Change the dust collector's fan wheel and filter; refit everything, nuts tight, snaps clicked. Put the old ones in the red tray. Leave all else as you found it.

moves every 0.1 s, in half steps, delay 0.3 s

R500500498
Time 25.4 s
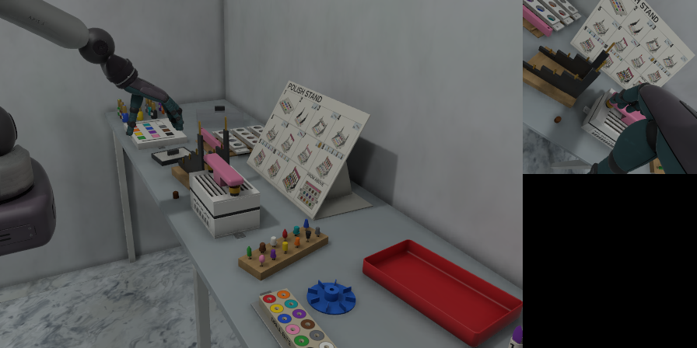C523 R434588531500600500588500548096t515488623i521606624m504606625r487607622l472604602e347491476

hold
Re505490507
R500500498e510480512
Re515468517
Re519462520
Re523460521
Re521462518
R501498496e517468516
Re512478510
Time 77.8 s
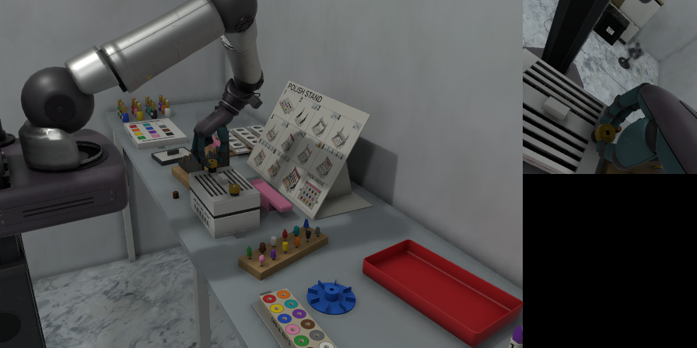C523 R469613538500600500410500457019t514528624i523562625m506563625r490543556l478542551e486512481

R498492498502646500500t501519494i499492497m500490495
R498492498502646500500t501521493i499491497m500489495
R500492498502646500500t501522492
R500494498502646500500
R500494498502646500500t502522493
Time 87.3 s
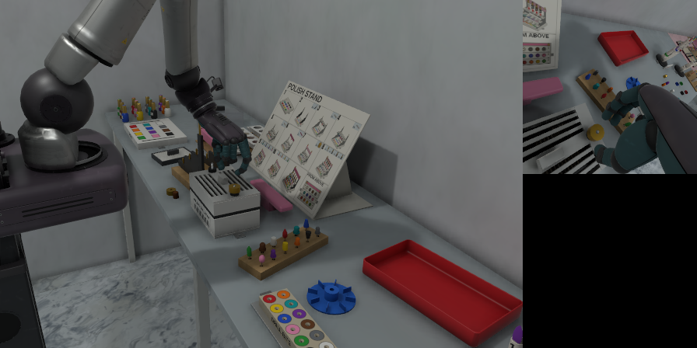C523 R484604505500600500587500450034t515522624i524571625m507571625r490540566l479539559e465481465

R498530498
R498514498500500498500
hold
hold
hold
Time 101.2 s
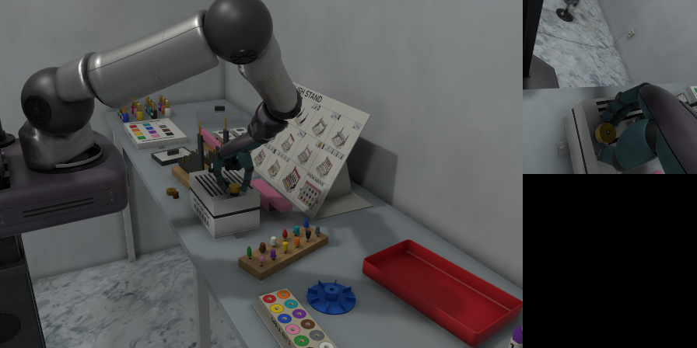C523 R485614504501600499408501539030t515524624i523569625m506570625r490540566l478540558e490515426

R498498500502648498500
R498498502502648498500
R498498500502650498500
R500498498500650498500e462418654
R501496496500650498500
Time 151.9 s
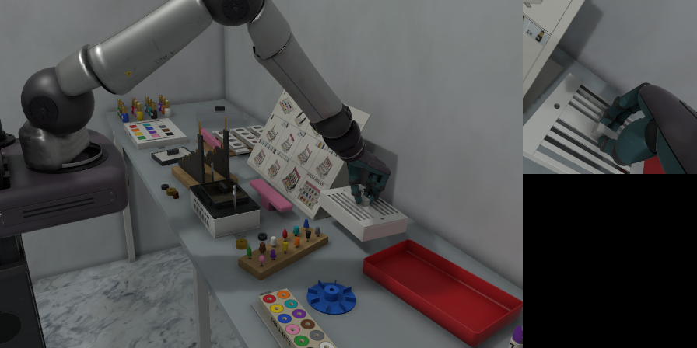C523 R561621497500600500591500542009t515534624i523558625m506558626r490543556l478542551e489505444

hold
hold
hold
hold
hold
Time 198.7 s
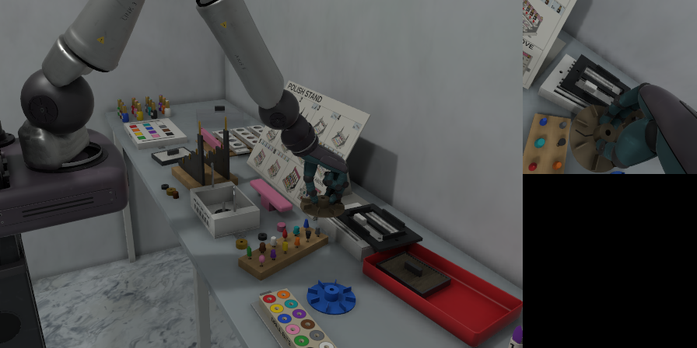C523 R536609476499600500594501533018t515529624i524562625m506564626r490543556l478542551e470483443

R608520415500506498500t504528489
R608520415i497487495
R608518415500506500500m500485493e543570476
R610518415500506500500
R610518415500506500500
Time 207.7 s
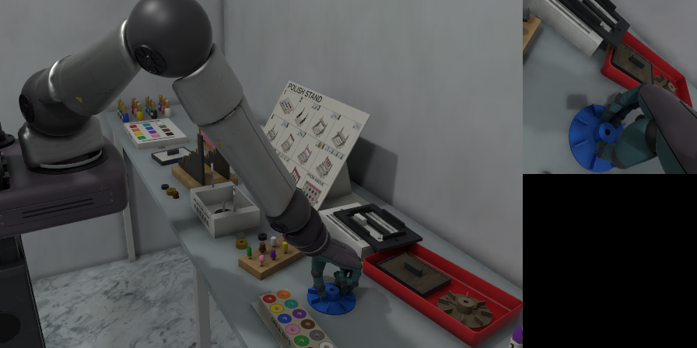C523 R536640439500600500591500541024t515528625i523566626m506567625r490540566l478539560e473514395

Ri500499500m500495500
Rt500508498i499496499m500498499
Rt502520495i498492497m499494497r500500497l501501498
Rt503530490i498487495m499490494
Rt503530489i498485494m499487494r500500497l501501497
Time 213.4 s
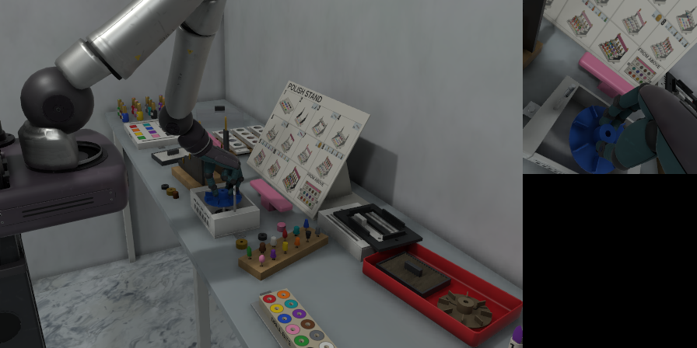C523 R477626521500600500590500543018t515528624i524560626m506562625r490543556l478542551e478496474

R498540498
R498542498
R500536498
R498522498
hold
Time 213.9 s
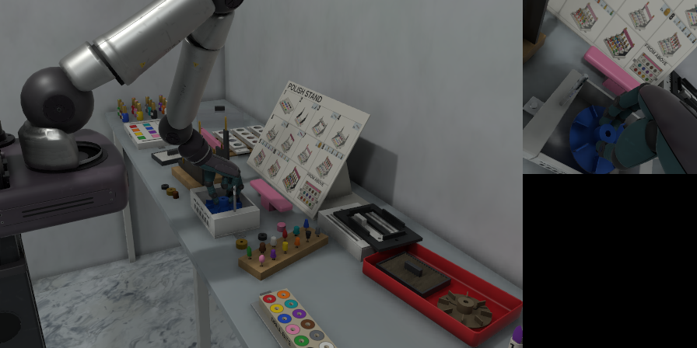C523 R477633522502600499590499543018t515528624i524560626m506562625r490543556l478542551e482503477

hold
hold
Rt503522493i498488496m500489495
Rt501508499i499496499m500496499
Rt500499500i500501500m500501500
Rt500497500i500503500m500503500
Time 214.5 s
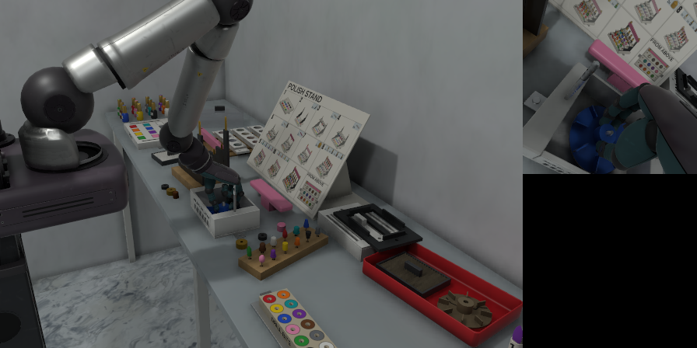C523 R477637522502600499590499543018t515528624i524560626m506562625r490543556l478542551e484508479

Rt500496500i500505500m500505500
Rt501494499i500511499m500509499r500498504l500499504
Rt501496500i500509500m500507500r500499504l500499503
Rt500498500i500505500m500504500r500498507l501498506
Rr500500504l501499503
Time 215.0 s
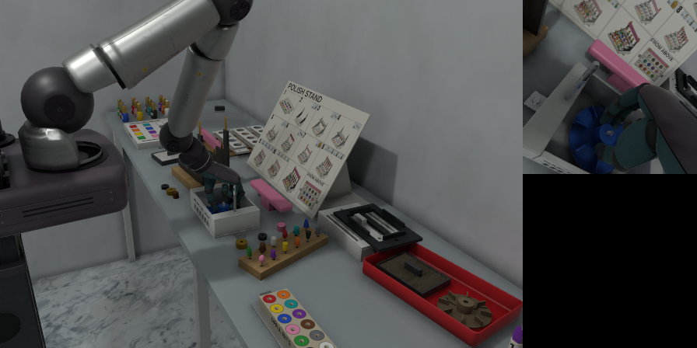C523 R477637522502600499590499543026t514524625i524564626m506566625r490543556l478542551e484508479

Rt500499500r500500504l500500503
Rr500500502l500500502
Rr500500502l501499502
Rr500500502l501499502
hold
Rr500499501
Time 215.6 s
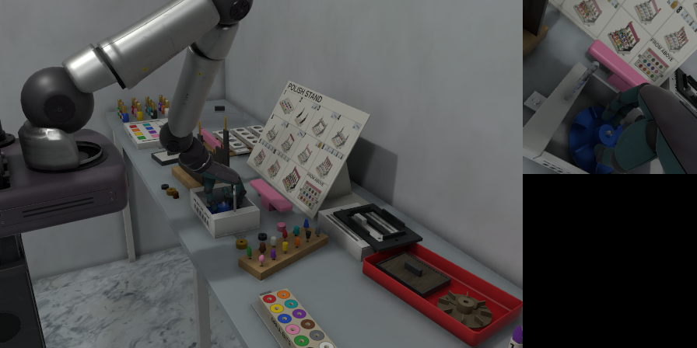C523 R477636522502600499590499543034t515522624i524571626m506571625r490541564l478539558e484508479

R500488498t500498501r500499501
R500466498
R503438496
R505412495t500502500e451410458
R519398487t500506499i500497500m501498500
R543394478t501513498i499494499m500495499r500500498l500501498
R567398468t500506499i500497500m500498500r500500499l501500500
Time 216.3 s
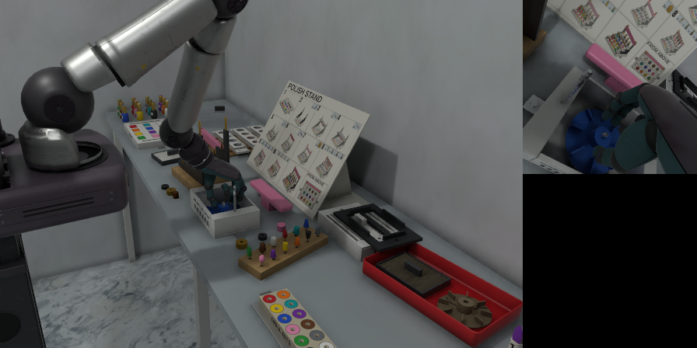C523 R478632522502600499590499543036t515520625i524571626m506571625r490540566l479539560e482503478

R585404461502500502500t500499500i500501500r500500501
R594436457r500500501l500500501
R600486454
R600536454e555540456
R600570454t500499500e588570458
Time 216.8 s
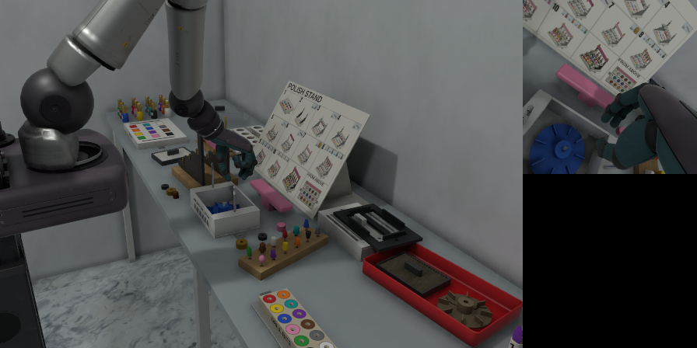C523 R487612517502600499590499543024t515529624i523567625m506568625r490540565l479539559e467482464

R589584458e593584459
R572588463500500500500e586588466
R550584475e574584474
R529572485
R514552492
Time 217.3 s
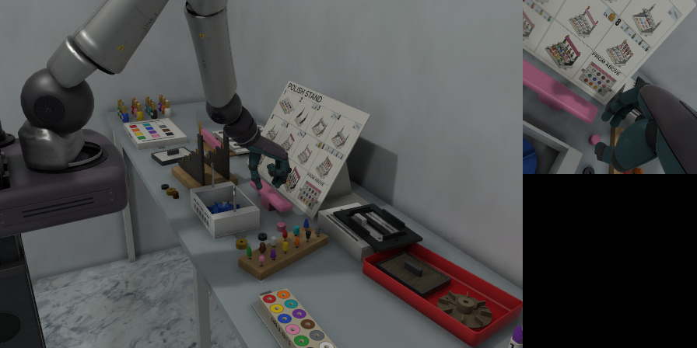C523 R507617509500600500590500543029t515525624i524569626m506569625r490540566l478539559e475488454

R503530496
hold
hold
hold
hold
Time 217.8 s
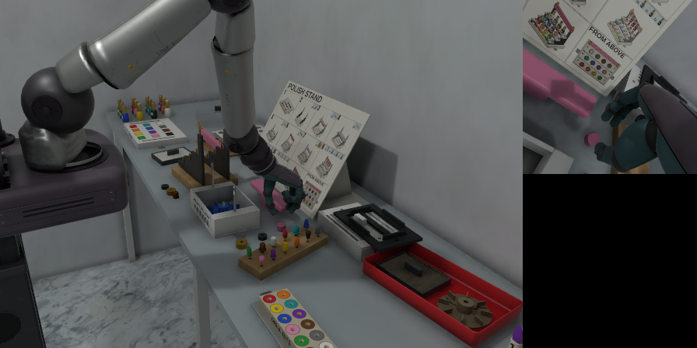C523 R514631506500600500590500543029t515525624i524569626m506569625r490540566l478539559e486501450

hold
R498498500
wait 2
R498514498
R499530496
R499542496
R499544496
R498540498
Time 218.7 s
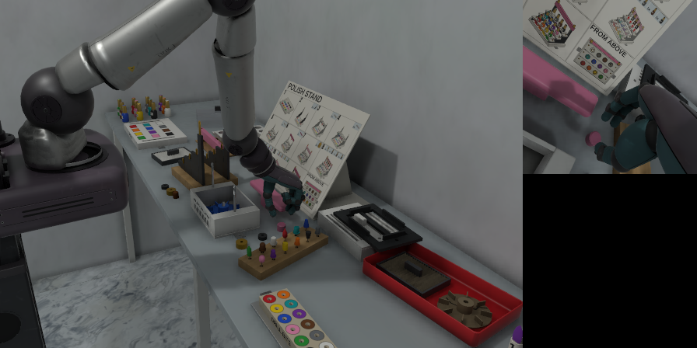C523 R514632506500600500590500543029t515525624i524569626m506569625r490540566l478539559e487502450

R496534499
R498520500
hold
hold
Rt500504500i500495500m500495500
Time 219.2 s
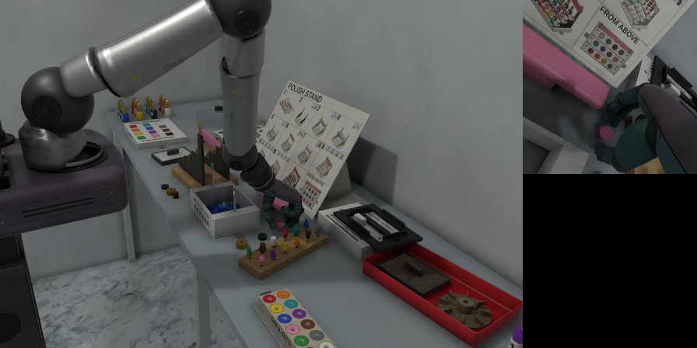C523 R514641505500600500590500543029t515525624i524569626m506569625r490540566l478539559e491510450

hold
Rt500504500i500494500
Rt500504500i500494500m500495500
Ri500494500m500495500
Rt500503500i500494500m500495500
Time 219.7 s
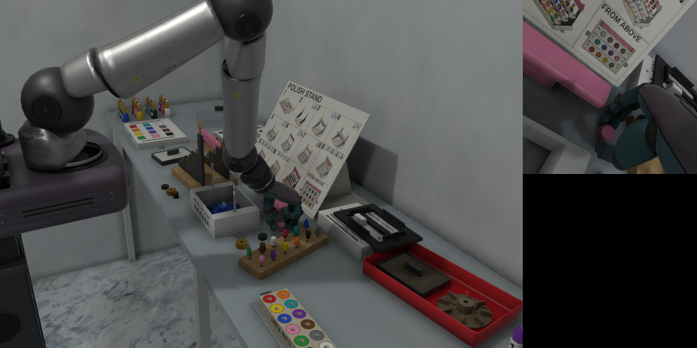C523 R514641505500600500590500543022t515528624i524565626m506565625r490540566l478539559e492511450

Rt499500500i500498500m500499500
Rt501508498i499497498m500497498r500500499l501500499
Rt502516495i499494497m500494497r500500497l501500497
Rt502521493i498491497m500491496
Ri499491497r500500497
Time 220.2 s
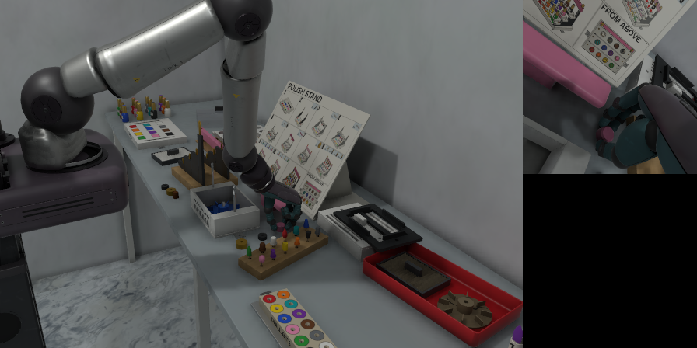C523 R514641505500600500590500543017t515528625i524559626m506561626r490540566l478539559e492511450

Rr500500497l501500498
Ri498491497m499491496l501501498
Rr500500497l501501498
Rr500500497l500500498
hold
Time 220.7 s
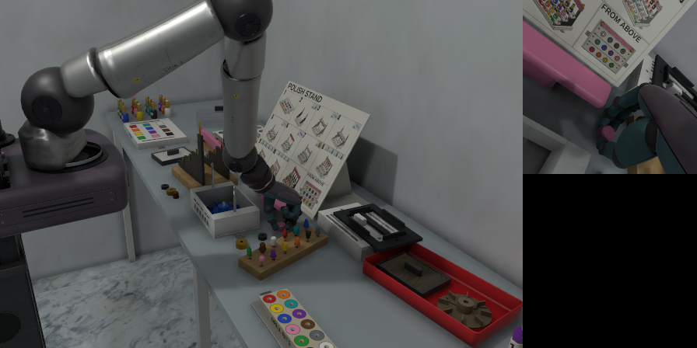C523 R514641505500600500590500543013t515531624i524558625m506561625r490540562l479539556e492511450

Rr500501497l500500498
R498490498t501512497i499493498m501494498l500501498
R498474498
R498452500r500501499l500501499
R500434500m500493497l500501499e464438497
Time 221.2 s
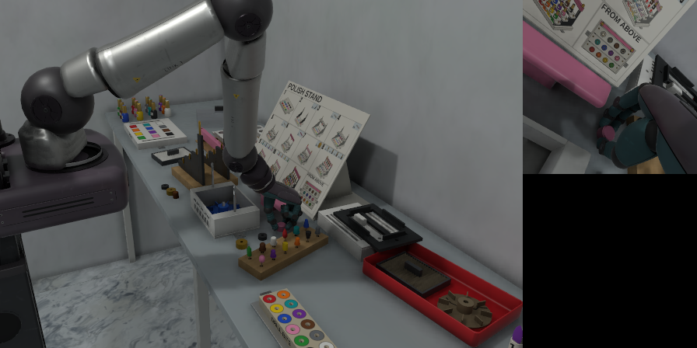C523 R514641505500600500590500543013t515531624i523559625m505560625r490540558l479540553e492511450

R494422501e453426499
R487418504i499494498r499501499e447422502
R469416510
R447416522
R423416532
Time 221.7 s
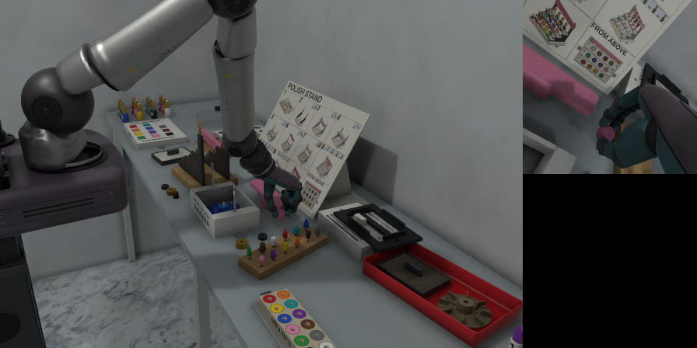C523 R513631505501600500590499543014t515530624i524559625m507560625r490542557l478542551e487503450

R409416538
R400426542
R396444543t502515495m499493497r500501500
R394480545e467480543
R398524542500500502500e518522554
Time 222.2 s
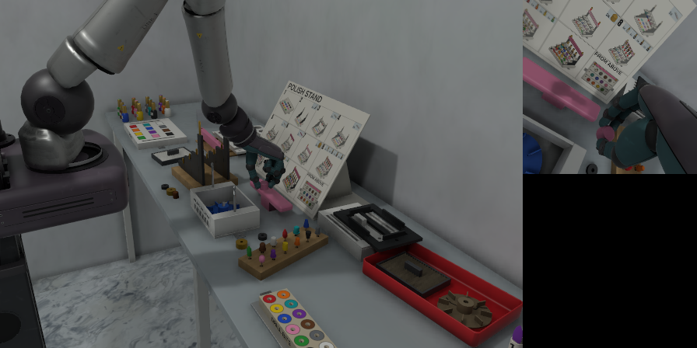C523 R501614511501600500590499543014t515530624i524559625m507560625r490542556l478542551e473486455

R412564534i499493498
R432588526
R456590516
R476578508
R489554502
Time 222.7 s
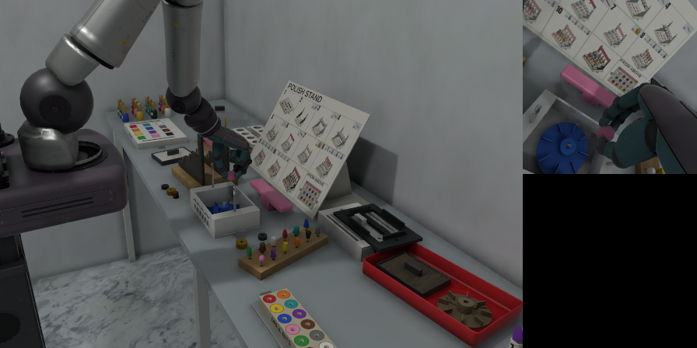C523 R481615519500600500590500543013t516531624i524559626m506561625r490543556l478542551e468483465

R496530499
hold
hold
hold
R500506498500500498500
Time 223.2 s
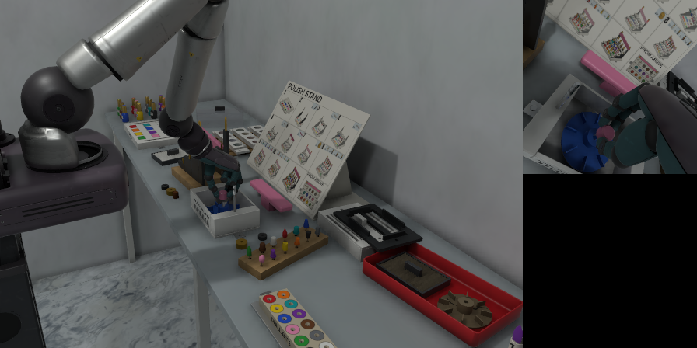C523 R477628521500600500590500543013t516531624i524559626m506561625r490543556l478542551e479498475

R500512498498500498500t501514496i498492497
R500516498
R500518498
R500518498500500498500t500513496i499494497m500494497
R500520498
hold
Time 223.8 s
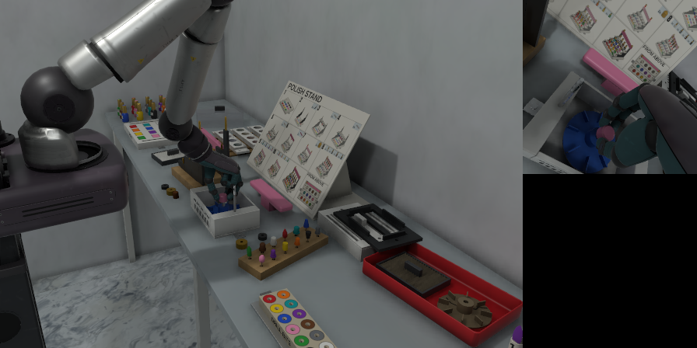C523 R477630521501600499590500543013t516531624i524559625m506560625r490543556l478542551e480500477

hold
hold
hold
hold
hold
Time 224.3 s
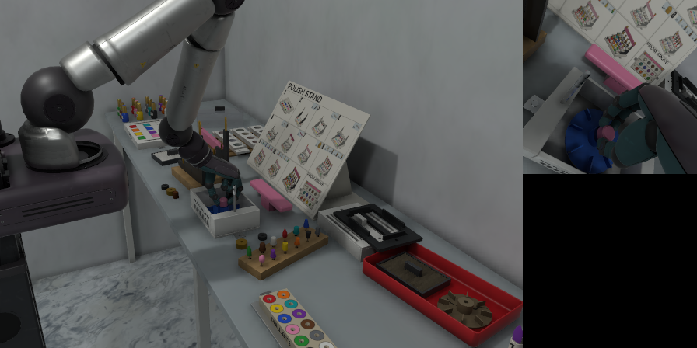C523 R477633521502600499590499543013t515531624i524559625m506561625r490543556l478542551e482504478

R501500496
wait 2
Rt502514496m500493498
Rt502516495i498493498m500492497
Rt502518494i498492498
Rt502519493i498491497m500491496
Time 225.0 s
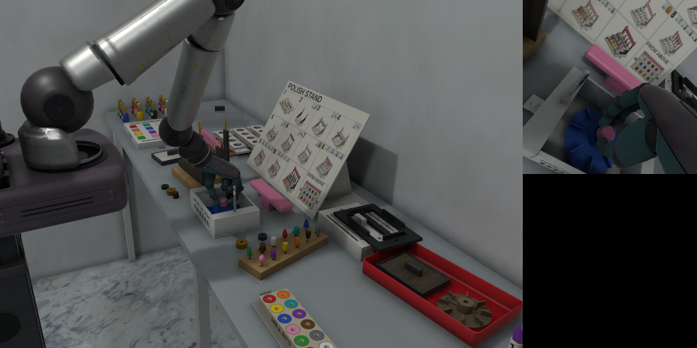C523 R477633521501600499590499543013t515531624i524559625m506561625r490543556l478542551e482504478

Rt501510497i499495498m500495498
Rt500499500i500500499m499500500
Rt500498500i500502500m500502500
Rt500496500i500504500m500505500
Rt500496500i500505500m500505500
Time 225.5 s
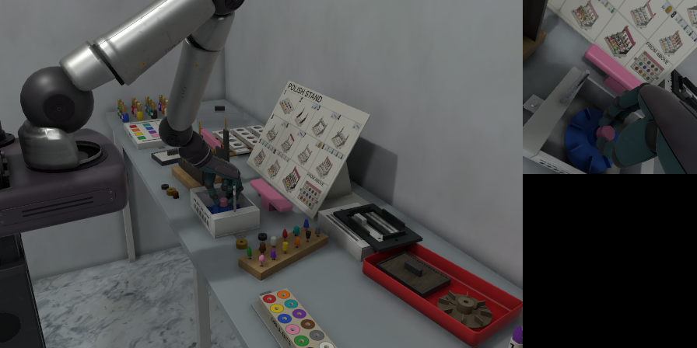C523 R477633521501600499590499543013t516531624i524559625m507560625r490543556l478542551e482504478

hold
Rt499499500i500504500m500503500r500498503l500499503
Ri500503500r500497504
R498494500r500498506l501498506
R498482498e494486489
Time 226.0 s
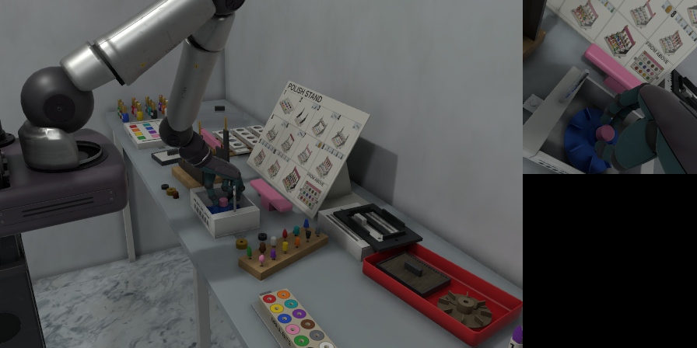C523 R478633521502600499590499543024t516526624i524564625m506566625r490543556l478542551e482504478

R496472497r500500503l500500503
R497466493502500502500r500500502l500500502
R495472493r500500502l500500502
R497482495r500500502l501499502
R496492497r500500502
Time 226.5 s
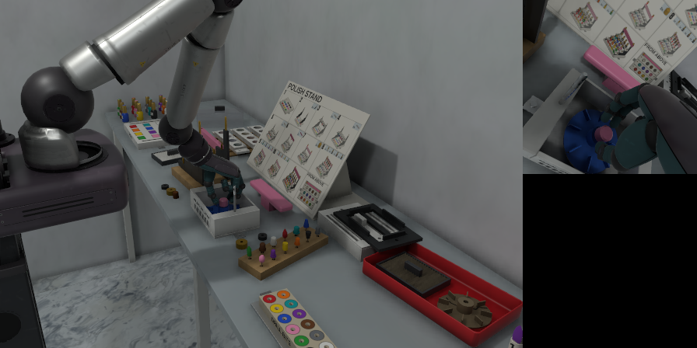C523 R477631521502600499590499543026t515526624i524567625m506567625r490540563l479540557e481502477

hold
Rt500504500i500497500m500496500
hold
Rm500496500
Rt500503500i500497500m500495500
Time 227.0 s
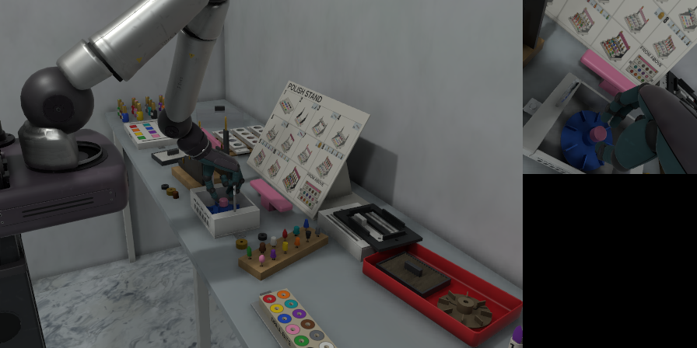C523 R477628521500600500590500543026t515526624i524567625m506567625r490540565l479539559e479498475

Rt500503500i500497500
Rm500495500
Rt500503500i500497500m500495500
Rt500503500i500497500m500495500
Rt500503500i500497500m500495500
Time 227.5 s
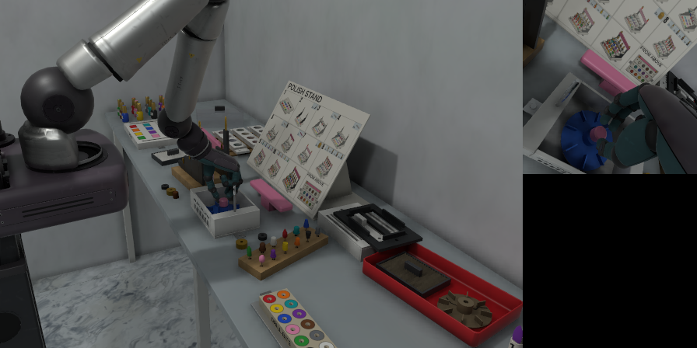C523 R477628521500600500590500543016t515531624i524563625m506561625r490540566l479539559e479498475

Rt500503500i500496500m500495500
Rt500503500m500495500
Rt500503500i500496500
Rt500503500i500496500
Rt500503500i500496500
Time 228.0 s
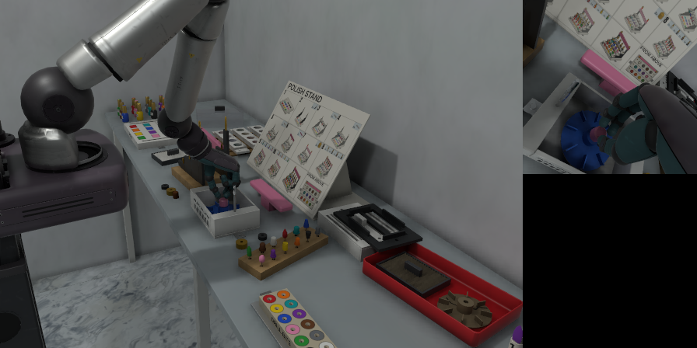C523 R477628521500600500590500543006t515535624i524558625m506554625r490540566l479539559e479498475

R500502498t499503500i500496500
R500508498t500502500i499500500m500499500
R500514498t500506498i499498499m500497498r500500499l500500499
R498520498t501511496i498496498m499494497r500500497l501500497
R498524498t501513495i499494498m499494496
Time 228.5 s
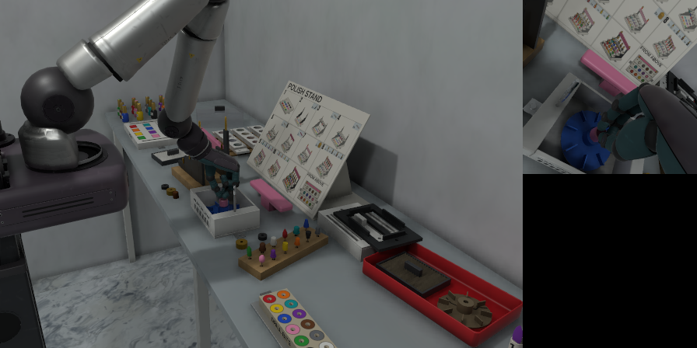C523 R477628521500600500590500543000t515539624i524553625m506550625r490540566l479539559e479498475

R497528495t500504499i500499500m500496499r500500497l501501497
R497532495500500502500r500500497l500500497
hold
Rt501507498r500501498l500501499
hold
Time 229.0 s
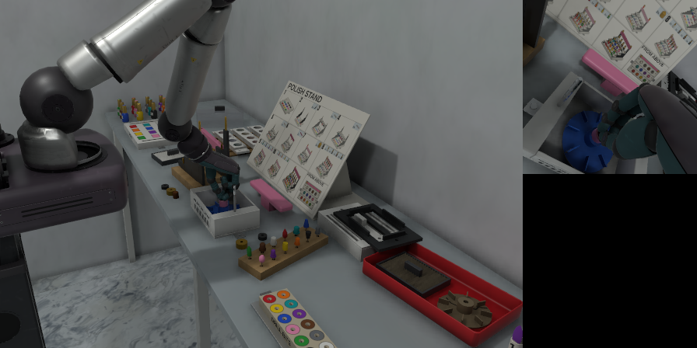C523 R477629521501600501590499543000t515541624i523550624m506548624r490540563l479539557e481501476

hold
R495508493
R497482493
R505448493e465442469
R520418490t500507498i499498500m499499499e445414449
R555420478t500508497i499497499m499498498e450418433
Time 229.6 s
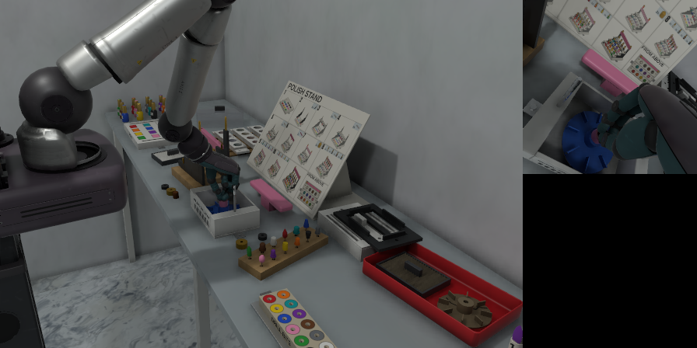C523 R477629521501600501590499543000t515540624i523550624m506547624r490541560l479540554e481501476

R590446466t500508497r500501499l500500499e467442428
R620474460t500509497i499496499m500496498e490472433
R635488457500502500500t501510496i499496498r500501498l500501498e503492440
R637494455t501511496i499495498m500495498r500501498
R637496453t500503499i500499499m500499499r500501497l500501498
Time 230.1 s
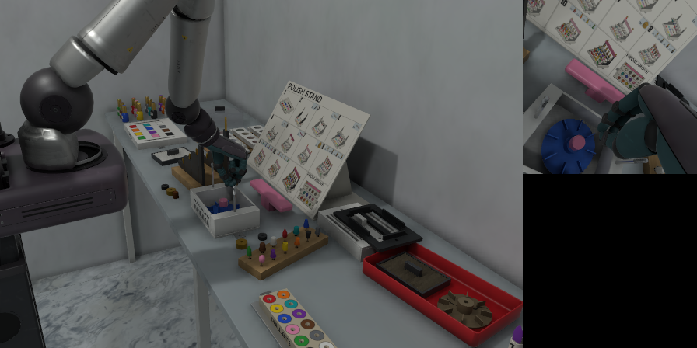C523 R484618518500600500590500543000t516542624i523551625m506549625r490541560l479540554e473488466

R637498453t500501500i500499500r500500499l500500499
R637498455i500499500r500500501l500499501
R637498455i500499500m499499500r500499502l501499502
R637496455r500499503l501499502
R637496455
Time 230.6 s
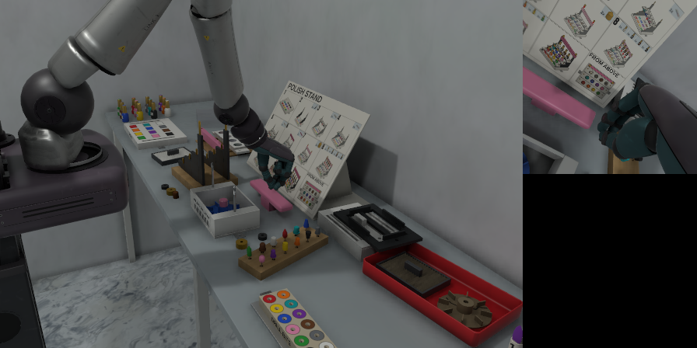C523 R512617510500600500591500542000t516542624i524551625m507549625r490543557l478541552e474487456

R637496457m500499499l500500501
R637496457
R637496457
R632500458500502498500
R621506462
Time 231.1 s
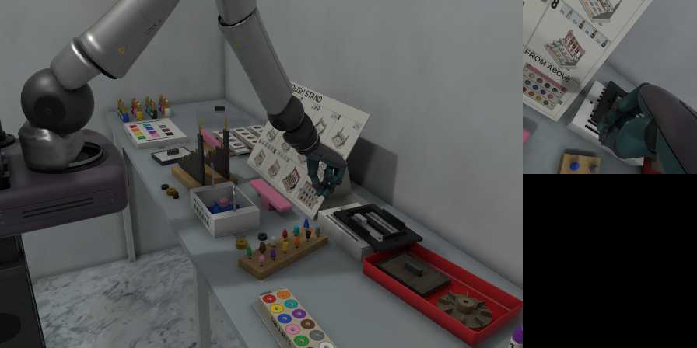C523 R540616501500600500591500542000t516541624i524551625m506549625r490541560l479540554e478491456

R589520470
R554532482
R522528490
hold
R500504498
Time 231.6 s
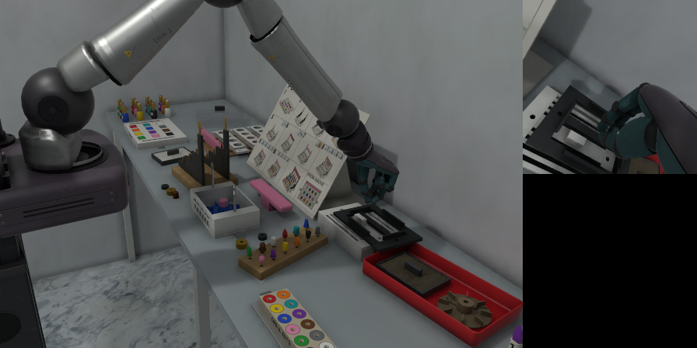C523 R566617493500600500591500542000t516541624i524551625m506549625r490541560l478540554e484501463

hold
hold
hold
hold
R498498502
hold
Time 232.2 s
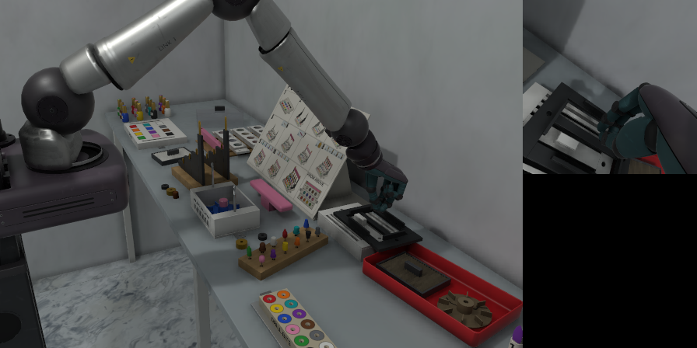C523 R569621492500600500591500541000t516541624i524551625m506549625r490541560l478540554e487505462

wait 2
Ri499500500
Rt499494502i501506501m500504501r500500501
Rt497472503i505536502m501526504r499498512l501498506
Rt500443495i501563492m501556498r497517543l501501529
Rt499435485i499565483m498570485r494560552l496532549
Rt500450481i495542482m497557479r497587532l489573534
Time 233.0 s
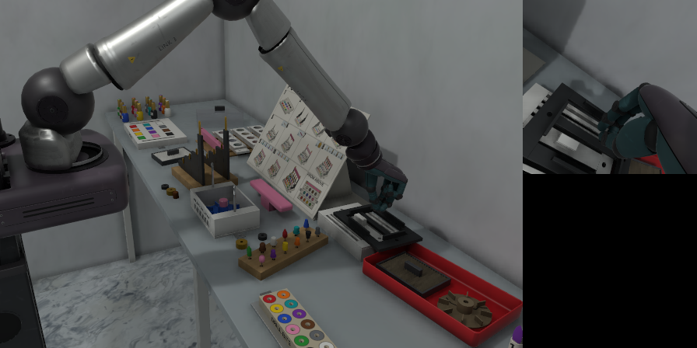C523 R569621492500600500591500541000t515539625i524555626m506551625r490541561l478540555e487505463

Rt498472484i495518489m497530483r499575504l490580505
Rt501489491i497509493r502539489l496554484
Rm500503498r502512493l500520485
Rt501502502i499495504m500495505r501495505l503496503
R496500499t500511509i500489509m500489510r500489509l502490509
